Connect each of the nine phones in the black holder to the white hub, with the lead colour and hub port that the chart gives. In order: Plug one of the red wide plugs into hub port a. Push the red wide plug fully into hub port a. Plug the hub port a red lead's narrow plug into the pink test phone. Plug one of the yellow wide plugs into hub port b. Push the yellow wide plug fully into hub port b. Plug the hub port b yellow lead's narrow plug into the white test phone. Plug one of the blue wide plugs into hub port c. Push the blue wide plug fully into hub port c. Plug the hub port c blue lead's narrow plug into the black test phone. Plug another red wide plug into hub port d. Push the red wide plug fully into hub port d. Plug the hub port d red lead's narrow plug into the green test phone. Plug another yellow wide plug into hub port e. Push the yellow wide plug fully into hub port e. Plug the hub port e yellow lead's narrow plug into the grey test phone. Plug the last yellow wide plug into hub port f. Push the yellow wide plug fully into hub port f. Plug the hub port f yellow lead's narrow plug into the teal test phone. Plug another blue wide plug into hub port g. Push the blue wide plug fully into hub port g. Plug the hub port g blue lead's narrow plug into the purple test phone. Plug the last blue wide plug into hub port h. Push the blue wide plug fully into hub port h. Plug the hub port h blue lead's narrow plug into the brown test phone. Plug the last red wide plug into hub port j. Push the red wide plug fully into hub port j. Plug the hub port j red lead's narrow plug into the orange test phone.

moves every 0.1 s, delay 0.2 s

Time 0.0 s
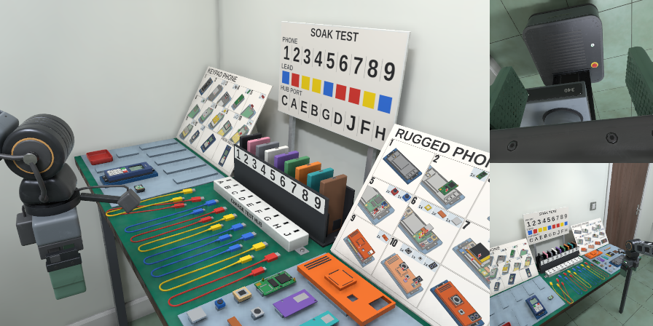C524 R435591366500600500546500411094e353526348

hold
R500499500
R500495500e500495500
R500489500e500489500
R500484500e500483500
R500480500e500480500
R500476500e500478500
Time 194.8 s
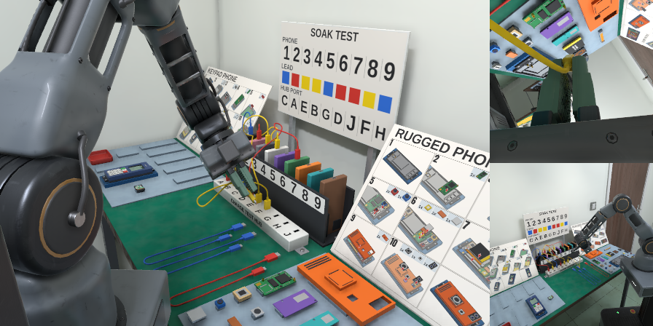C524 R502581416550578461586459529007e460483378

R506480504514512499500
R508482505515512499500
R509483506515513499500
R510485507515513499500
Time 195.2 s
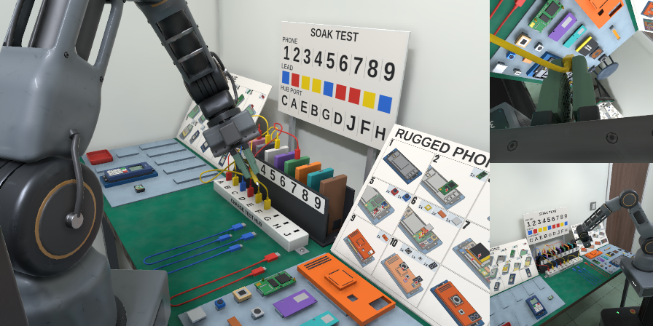C524 R504573418544584469589455507007e460478370

R512487509515512499500
R515489511515512499500
R517490513515512499500
R518492513515513499500
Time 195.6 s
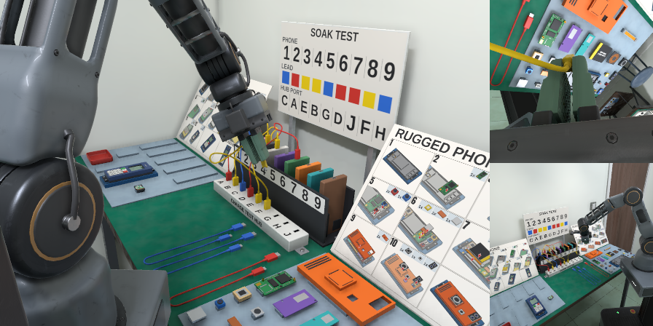C524 R509567422540590481587456478007e461476366

R519493515515512499500
R521496516515512499500
R523497518515512499500
R524498518515513499500
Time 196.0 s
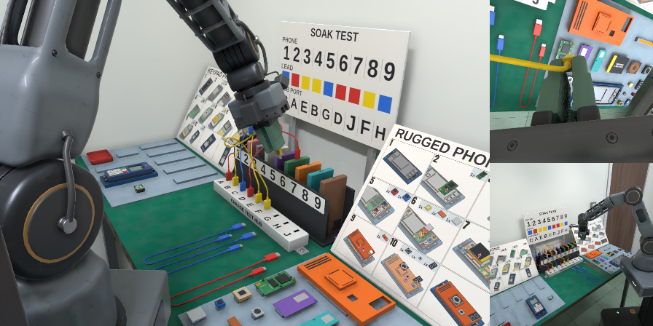C524 R516564427539592492581462456007e464476366

R523500518515513499500
R522501518515512499500
R521502517515512499500
R519501515515512499500
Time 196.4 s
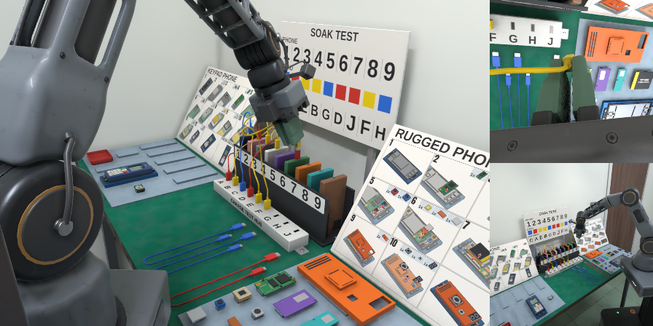C524 R527564436539592506569475432007e468479369

R517502514515512499500
R516505514513511499500
R517518517508507500500
R517529520
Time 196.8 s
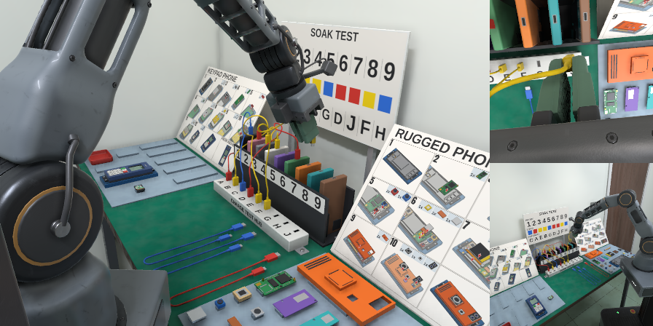C524 R534565442542589518556490418007e472481371

R511533514
R503528505
R499516500
R499506500
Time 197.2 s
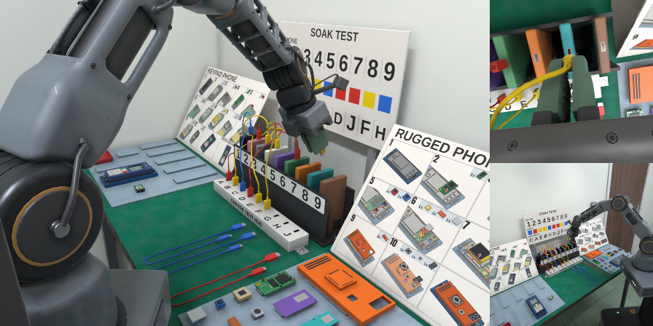C524 R539576448542588519554493416007e477489378

hold
hold
hold
hold
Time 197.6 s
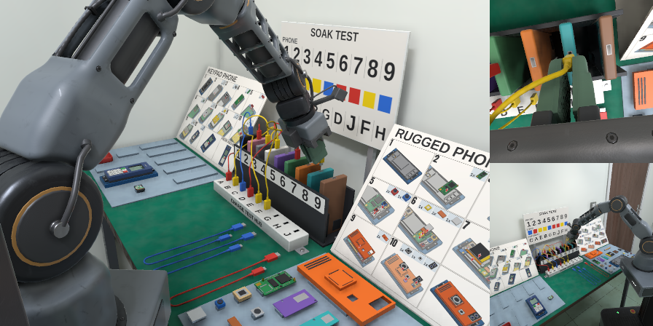C524 R539579448543588520554493416007e477490379

R501505501
R501510501
R501510501
R500506500
R500504500
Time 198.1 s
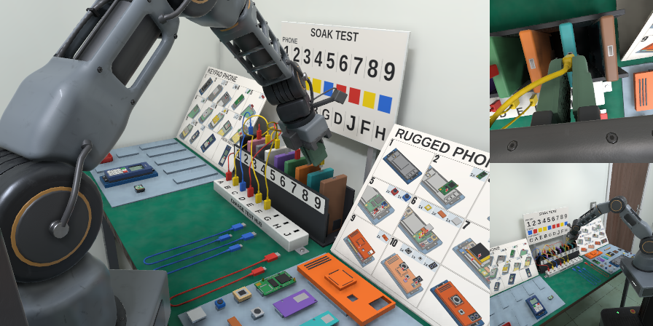C524 R539581448542588519554492416007e478491380

R499505500501500500500
R499506498503500502500
R499506498505500504500
R501508499502500506500
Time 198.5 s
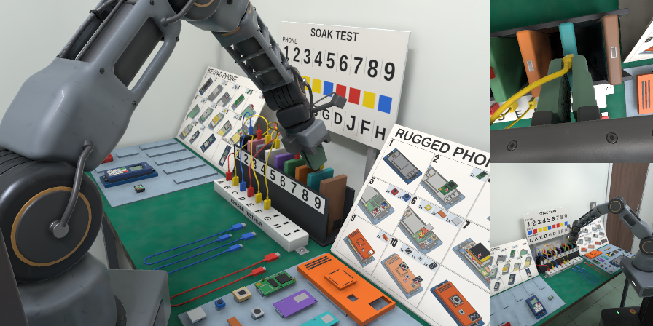C524 R539583448542588522554495416007e478491380

R502510500498501507500
R501511499500501499500
R498511497505500492500
R498508498503500495500
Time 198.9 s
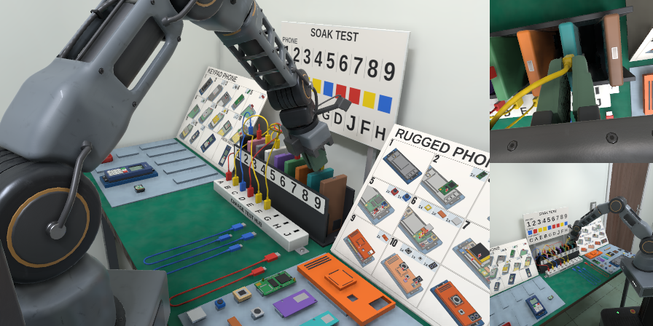C524 R539584448539589524554499416007e480492379

R499507499497500504500
R499507500496500506500
hold
hold
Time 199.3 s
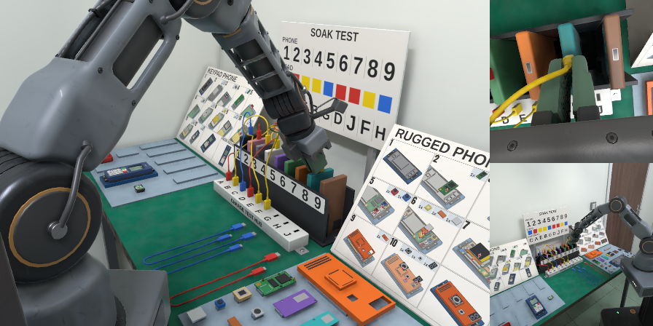C524 R539584448541587526554500416007e479491379

hold
R499505499
R500502499498500502500
R500499499
R500497499
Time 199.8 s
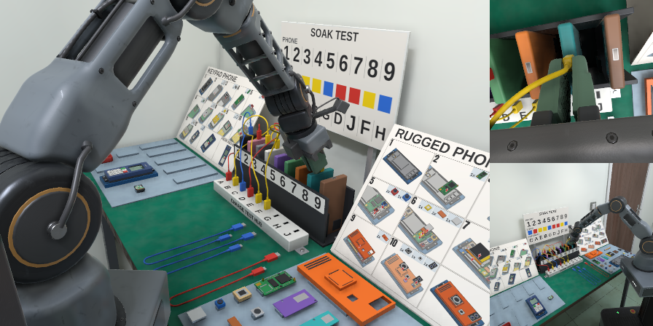C524 R539584448540588526554500416007e479491379

hold
hold
R499503499
R499508499
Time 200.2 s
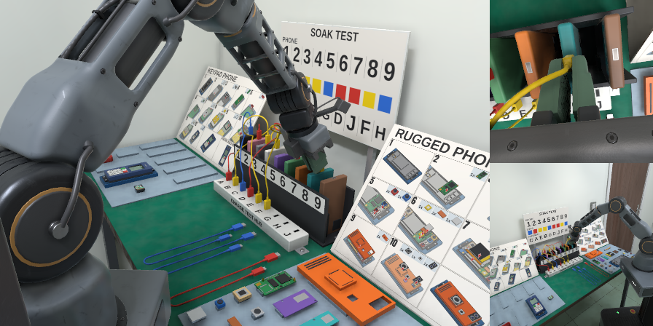C524 R539584448539589525554500416007e479491379

R499509499
hold
R500509500
hold
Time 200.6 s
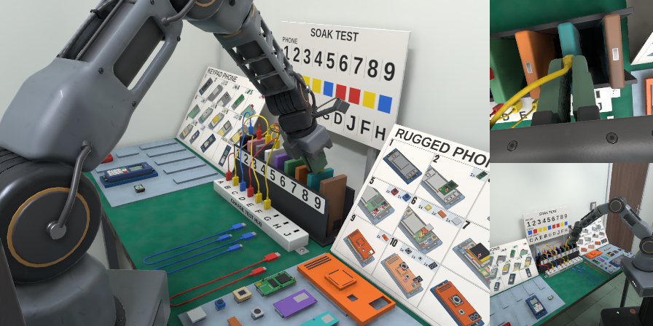C524 R539584448541587526554500416007e479491379

hold
R500505499
R500502499499500502511
hold
hold
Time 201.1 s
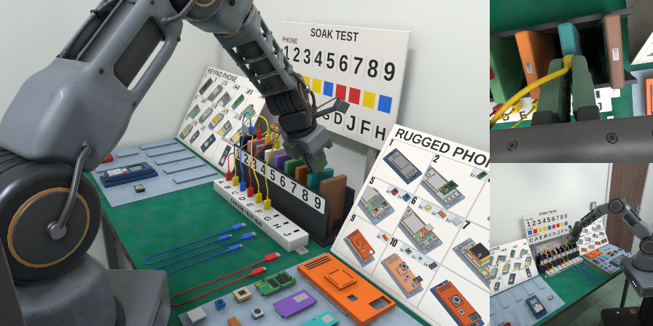C524 R539584448540588526554500416007e479491379

hold
hold
hold
R499497500
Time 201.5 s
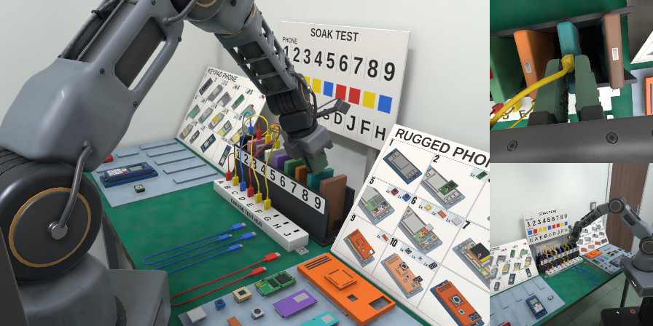C524 R539585448539588525554500416018e480491379

R495488498
R491477495500500500520
R488472493
R486471492
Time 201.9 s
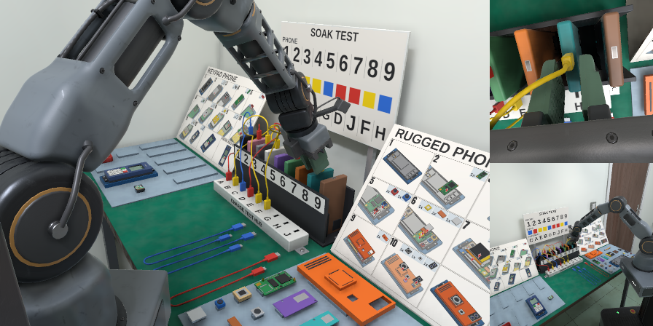C524 R538581447539588525554500416022e477488377

R480466489
R475460487499499499500
R475464486495495497500
R479474488491490495500
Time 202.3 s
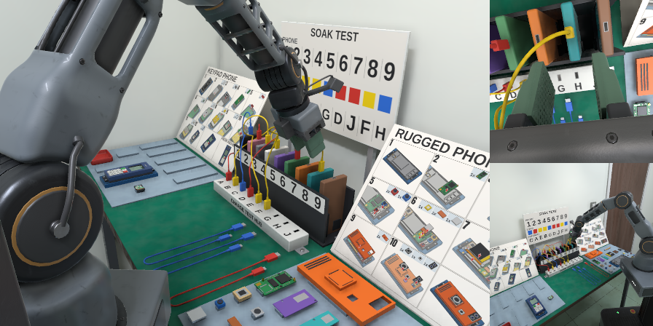C524 R531568443540588525554500416038e469479368

R483481490488488493500
R484484491487487492500
R484486491487486493500
R484488492487486493500
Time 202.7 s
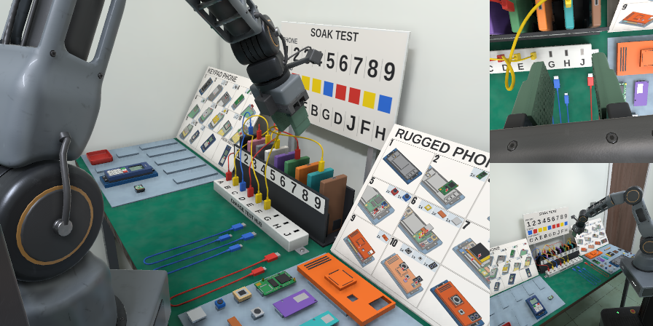C524 R522556437545587519566482427038e462474362

R484490492487486492500
R483492492488486492500
R482494492488487493500
R482495493488487493500
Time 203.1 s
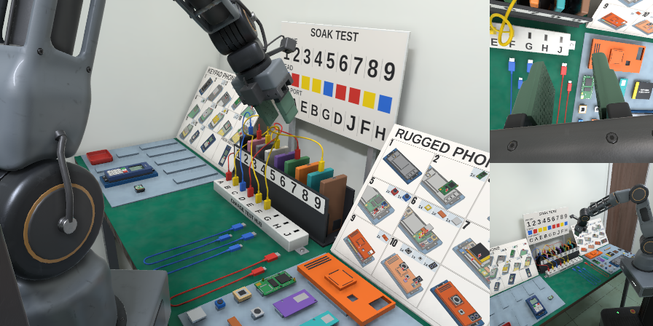C524 R516552434551585514575464445038e458472358

R482497494487487492500
R483499494487486492500
R484501495488486493500
R485502496488487493500
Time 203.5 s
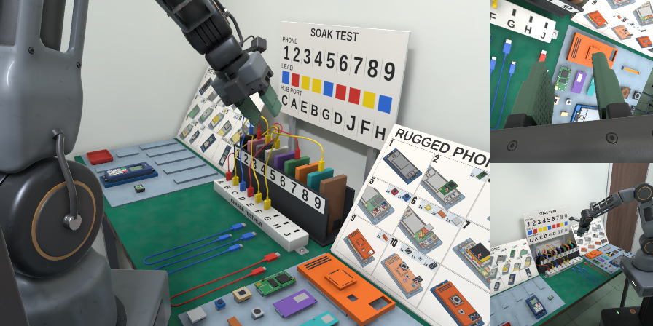C524 R508550431558581509579447468038e454470355

R486504497487487493500
R487505498487487492500
R488507499488486492500
R489509500488486493500
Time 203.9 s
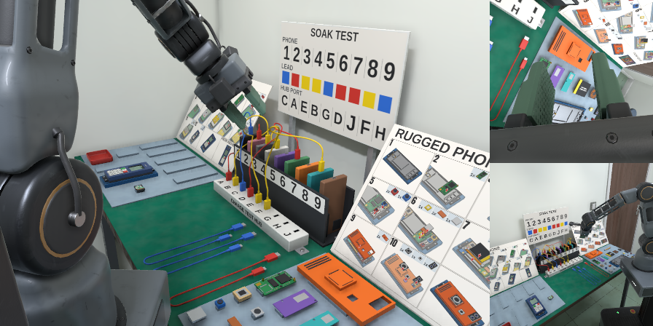C524 R501551429566575507575434498038e451470355

R491511501488486493500
R492512502488487492500
R494514503487487492500
R495516504487486493500
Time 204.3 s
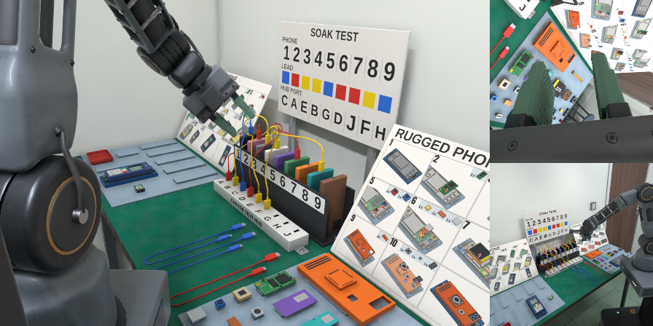C524 R498555429572569509567428521038e450471358

R496518505488486493500
R496519506488486493500
R498520507488487492500
R499522508488487492500
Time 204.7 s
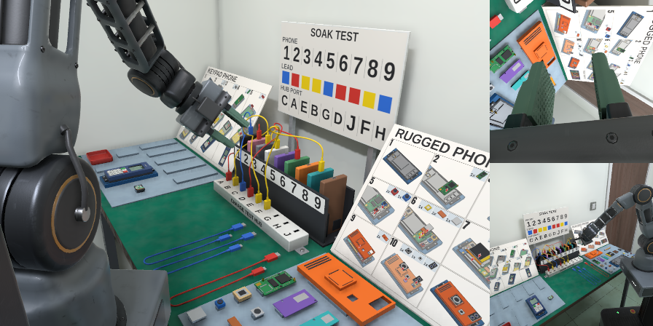C524 R496562431577563512552428546038e450473364

R500524509488486493500
R501525509488486493500
R501525509488486492500
R501524509488486492500
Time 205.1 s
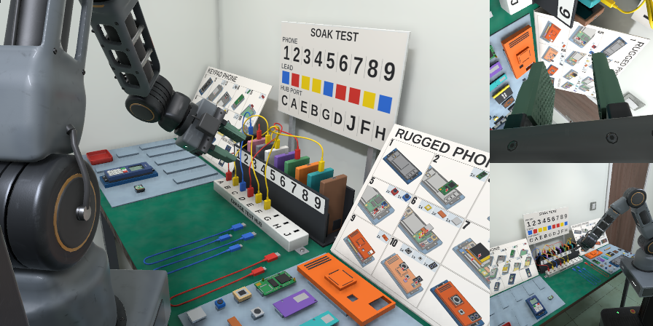C524 R495573435581555518530434569038e450478374

R501524509488486493500
R501523509488487493500
R501522509488486492500
R501521509488486492500
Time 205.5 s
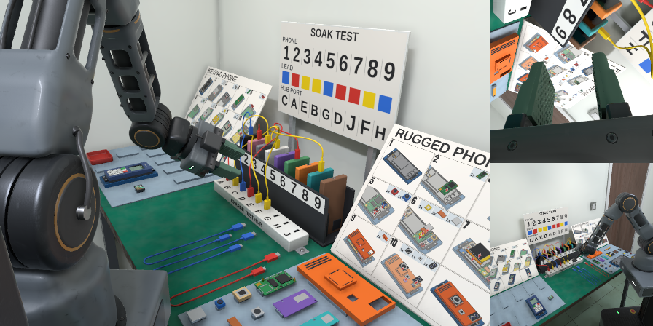C524 R496583439583550525507446584038e451485383

R501521508488486493500
R501520507488486493500
R501519506488486492500
R501518506488487492500
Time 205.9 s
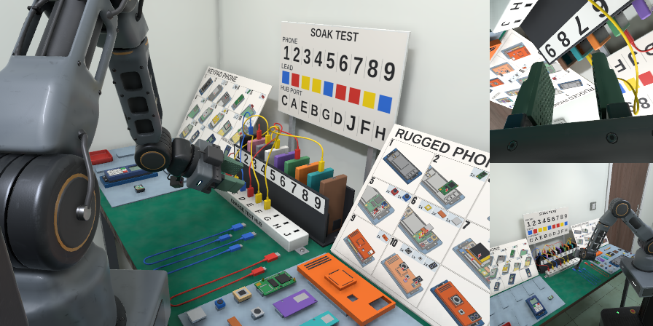C524 R496591442583546532487460591038e452492390

R501518507487487492500
R501517507488486493500
R501517505488486493500
R501516504488487493500
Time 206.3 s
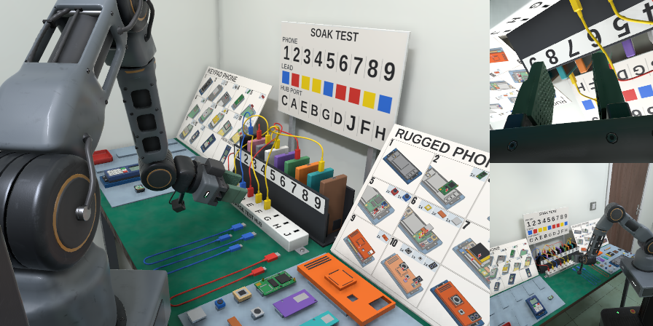C524 R496599445580543542462482591038e453498396

R501512504490489494500
R501508503493492496500
R500504501496495498500
R500501501499498499500
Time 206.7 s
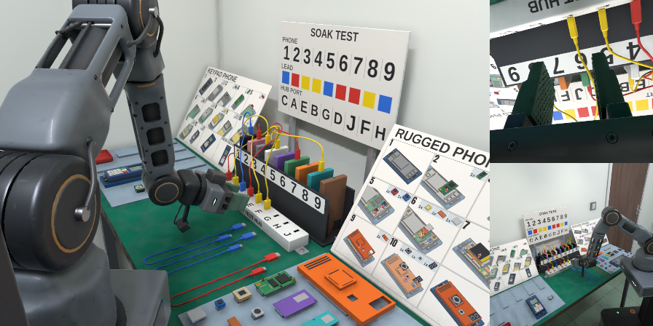C524 R497604447577542548448498586038e455503398

R500500500
hold
R499503499500500501488
R495520498498500504500
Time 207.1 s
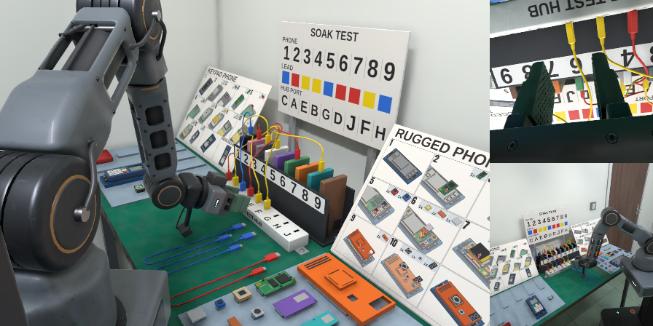C524 R497605447576542549446500584038e456503398

R492537498496500506500
R494536499496500505500
R498524499498500503500
R500513499
